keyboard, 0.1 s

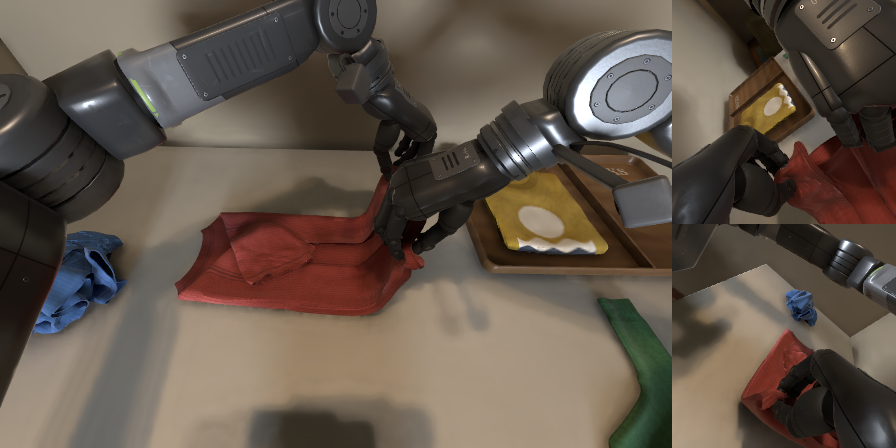R 96 282 207, -3 100 0, -100 -3 0, 0, tips 16 43 122, 21 58 125, 4 57 125, -13 52 122, -27 54 109. L 98 283 346, -3 100 0, -100 -3 0, 4, tips 16 -40 123, 21 -59 125, 3 -59 125, -12 -53 122, -28 -55 109. Base. Head 0 36. Camera 1211, 2 76 65, 100 -2 0

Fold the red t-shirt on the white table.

R> a10 r6 x1 L> a10 r6 x4
